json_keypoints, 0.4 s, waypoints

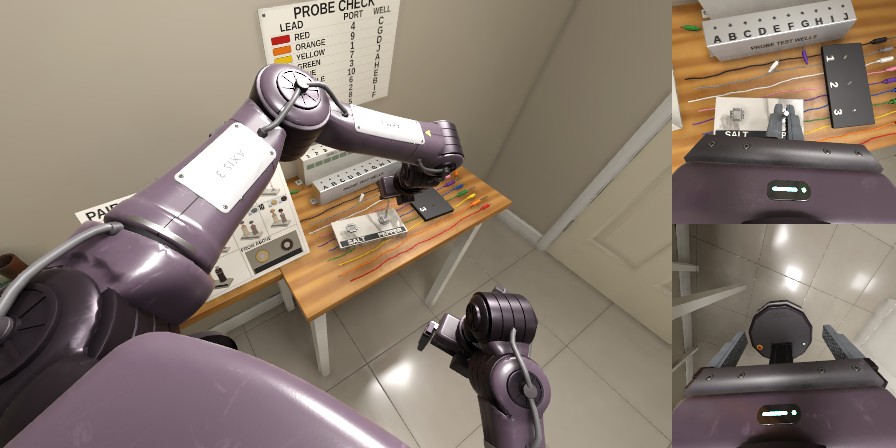R 371 -57 90, 0 0 -100, 0 -100 0, 110. L 677 233 135, 38 41 -83, 73 -68 0, 5. Base. Head 33 49. Camera 121 43 675, 54 36 -76, 55 -84 0
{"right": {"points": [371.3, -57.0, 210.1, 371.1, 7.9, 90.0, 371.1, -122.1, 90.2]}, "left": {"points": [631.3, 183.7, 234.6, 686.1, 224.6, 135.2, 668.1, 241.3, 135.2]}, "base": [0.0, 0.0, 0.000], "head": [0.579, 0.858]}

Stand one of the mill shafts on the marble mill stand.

{"right": {"points": [371.2, -57.0, 210.0, 371.0, 7.9, 89.9, 371.0, -122.1, 90.1]}, "left": {"points": [635.5, 188.9, 229.2, 688.8, 231.1, 129.8, 673.8, 245.1, 129.8]}, "base": [-0.1, 0.2, 0.000]}
